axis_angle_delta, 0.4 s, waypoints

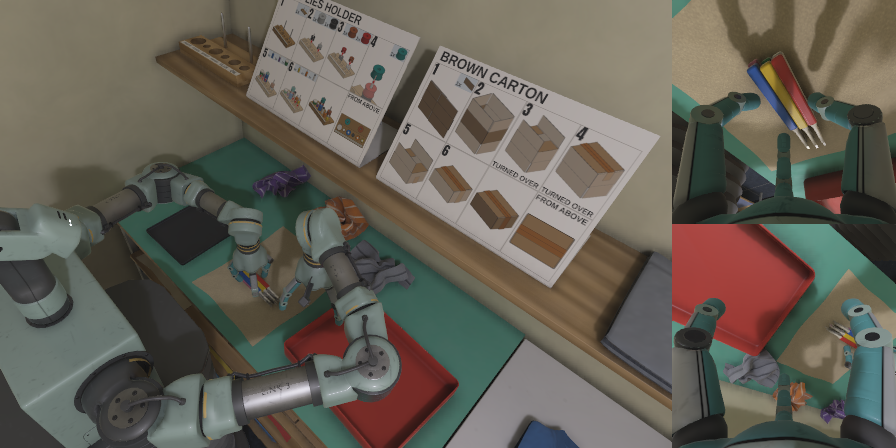R 466 -171 193, 0 0 -100, 0 100 0, 138, tips 0 -78 148, 66 38 148, -66 38 148. L 453 67 38, 0 0 -100, 100 0 0, 61, tips 0 39 147, 33 -20 147, -33 -19 146. Base. Camera 47 -579 1043, 53 46 -71, 70 -71 6

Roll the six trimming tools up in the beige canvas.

right position: -1.0 0.4 -0.9; rotation: -0.07 -0.81 0.58 0.1; gripper: 9.7; thumb: 0.0 1.9 0.3; index: -2.5 -1.5 0.4; middle: 2.5 -1.5 0.4
left position: 0.0 0.1 2.4; gripper: 6.2; thumb: 0.0 0.1 -0.1; index: 0.0 0.0 0.0; middle: 0.0 0.0 0.0
base: 0.0 0.0 0.0
